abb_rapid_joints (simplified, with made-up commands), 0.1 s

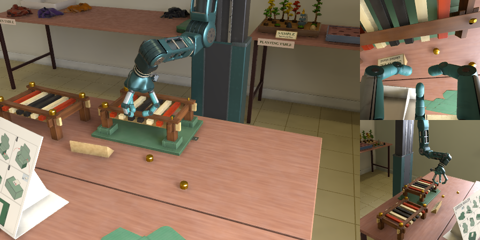R joints 15 2 95 -39 -102 -68, 378 -156 898, 18 -9 -98, 64 77 4, 38, tips 0 -27 137, 24 14 136, -24 14 136. Torso joints 835. Base. Camera 1345 387 1466, -82 -32 -47, -36 93 0
MoveAbsJ [14.9,2.2,95.1,-39.1,-102.5,-68.0], v10, fine, tool0;
g_MoveTo 38.1;
Set_thumb [0.0,-27.1,137.0];
Set_index [23.8,13.8,136.2];
Set_middle [-23.8,13.7,136.1];
Set_torso [834.5];
Set_base [0.0,0.0,0.0];

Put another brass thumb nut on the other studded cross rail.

MoveAbsJ [13.0,3.5,93.6,-40.6,-97.5,-85.0], v80, fine, tool0;
g_MoveTo 37.8;
Set_index [24.2,13.4,136.2];
Set_middle [-23.8,13.3,135.9];
Set_base [-0.2,0.0,0.0];
